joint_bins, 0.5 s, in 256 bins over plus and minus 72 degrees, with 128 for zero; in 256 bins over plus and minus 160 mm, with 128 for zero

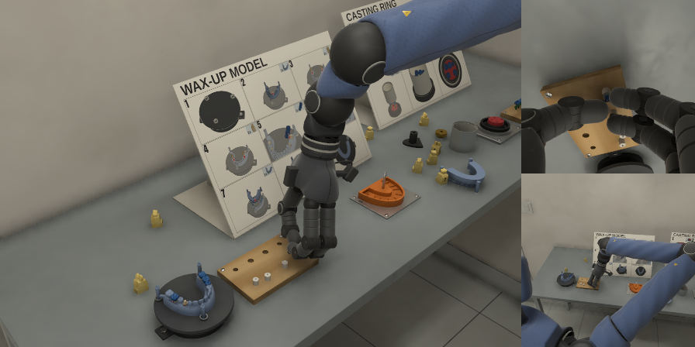R joints 126 34 -114 125 -55 27 11, 590 -34 33, -8 25 -96, -99 9 11, 0, tips 0 -11 158, 15 10 160, -15 10 159. Torso joints 462. Base. Camera -38 364 658, 75 -39 -54, -47 -88 -1

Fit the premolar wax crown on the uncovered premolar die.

128 128 128 128 128 129 128 5 128 126 129 128 130 128 128 130 129 128 128 128 128
